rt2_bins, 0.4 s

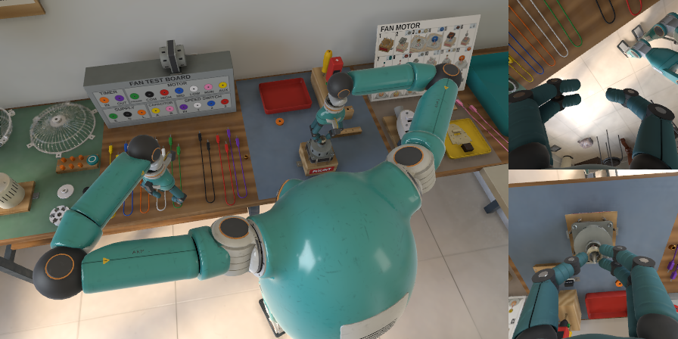R 350 -202 157, 0 3 -100, 25 97 3, 15, tips 0 -16 145, 12 17 146, -12 15 147. L 317 345 202, -1 0 -100, -76 -65 1, 32, tips 0 25 130, 12 -24 131, -12 -24 131. Base. Camera -188 284 1068, 48 -20 -85, -40 -92 -1

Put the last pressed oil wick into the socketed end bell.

0 127 127 120 128 128 128 254 128 128 128 128 128 128 128 128 128 128 128 128 128 128 128 190 128 128 128 128 128 128 128 128 128 128 128 128
